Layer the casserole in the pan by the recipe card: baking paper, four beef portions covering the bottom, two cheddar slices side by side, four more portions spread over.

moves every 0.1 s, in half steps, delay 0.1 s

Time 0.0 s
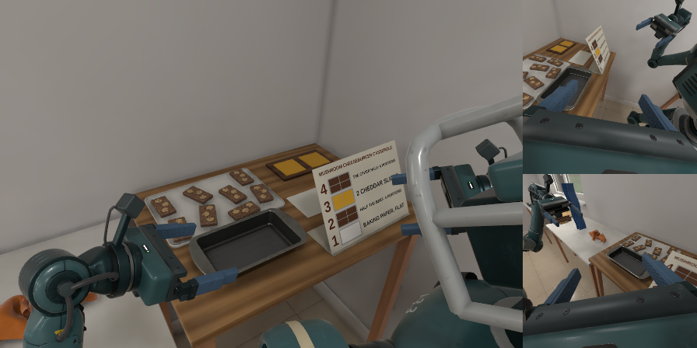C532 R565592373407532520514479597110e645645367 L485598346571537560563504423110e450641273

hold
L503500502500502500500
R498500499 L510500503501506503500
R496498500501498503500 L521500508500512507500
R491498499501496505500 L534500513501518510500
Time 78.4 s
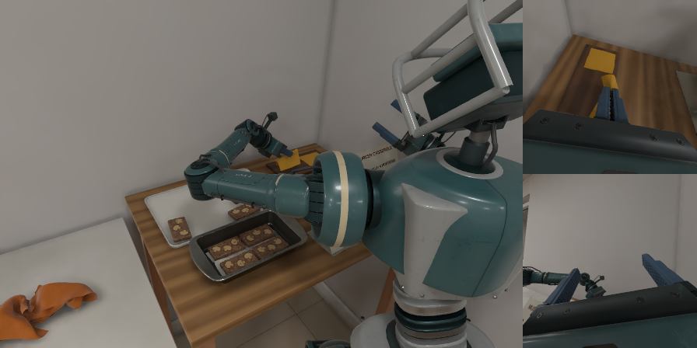C532 R589588473423454545561472574110e645670401 L530643513570558543553499415004e469612418

L470500398
L470500398
L470500400500500500500
L470502400
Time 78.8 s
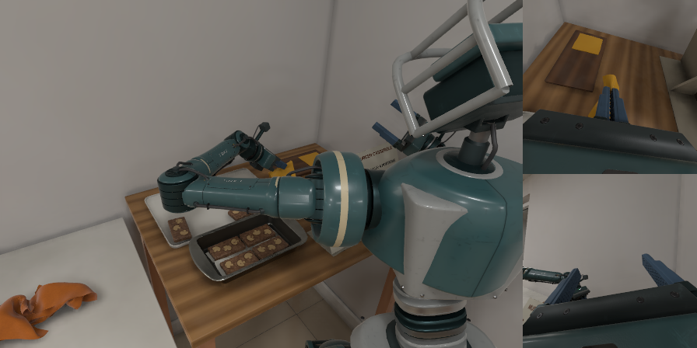C532 R589588473423454545561472574110e645670401 L524643491570558543553499415004e459605398

L470502400497500501500
L468502399e498438410
L468500399500500500500
L468500399500500500500
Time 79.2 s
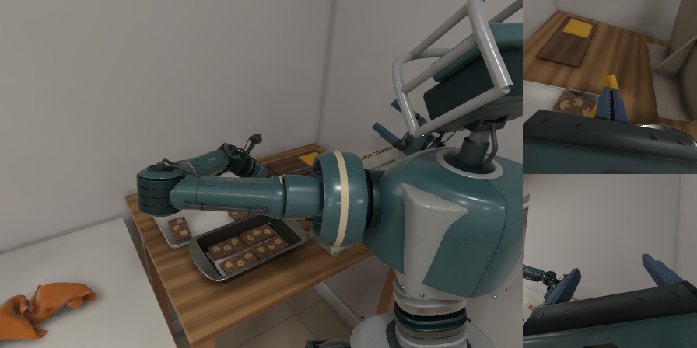C532 R589588473423454545561472574110e645670401 L517644470569559543553499415004e457591378

L468502398
L470500400
L470500400500500500500
L470502400
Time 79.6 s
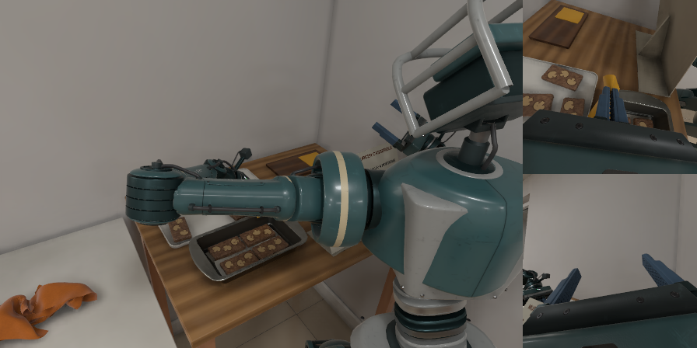C532 R589588473423454545561472574110e645670401 L511644448569558543553499416004e462580357

L471502403499500502500
L475500415
L479502433
L485502452
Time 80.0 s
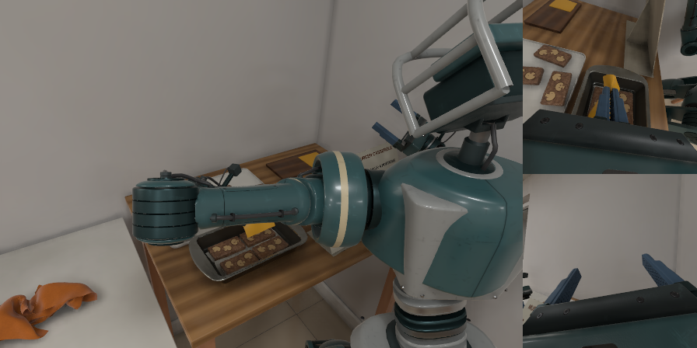C532 R589588473423454545561472574110e645670401 L505644428568559544554500416004e472574340

L492502476498500499500
hold
hold
L500500500
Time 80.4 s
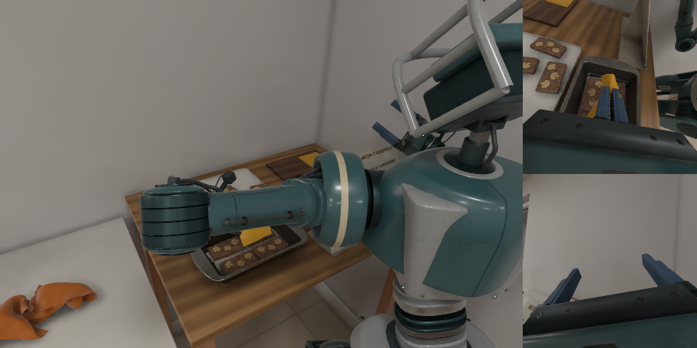C532 R589588473423454545561472574110e645670401 L503644422568559544554499416004e476572335

hold
hold
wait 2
L500520500499500502490
L503540503499502504500
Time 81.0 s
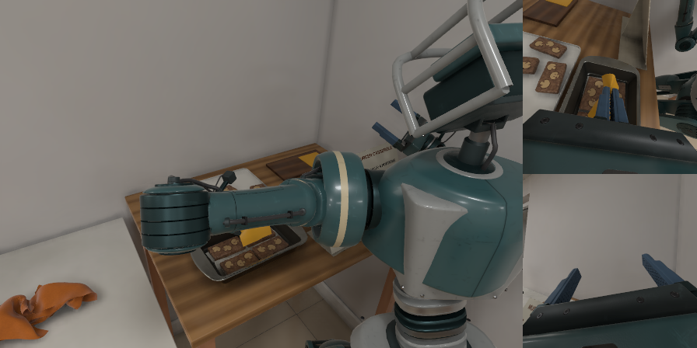C532 R589588473423454545561472574110e645670401 L503645422568559543554499416004e476572335

L510540508
L515532512
L519526511
L521524514
